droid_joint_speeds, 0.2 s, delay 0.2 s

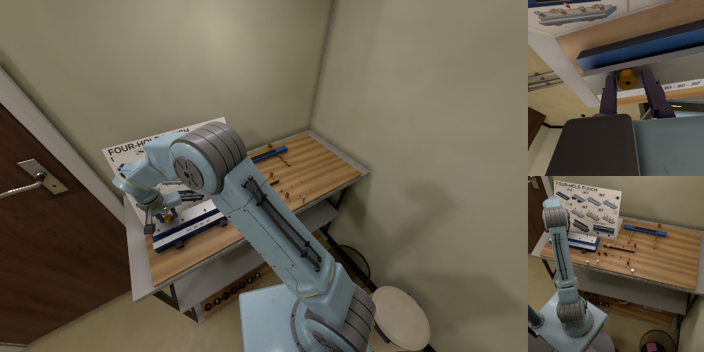R joints -43 41 10 87 -25 61 21, 434 436 83, 0 0 -100, 31 -95 0, 33. Torso joints 472. Head -12 45. Camera 20 168 642, 69 -14 -71, -20 -98 0

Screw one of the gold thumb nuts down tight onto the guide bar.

[0.34, 0.02, 0.51, 0.12, -0.39, 0.04, -1.85, 0.54, 0.000, 0.00, 0.00]
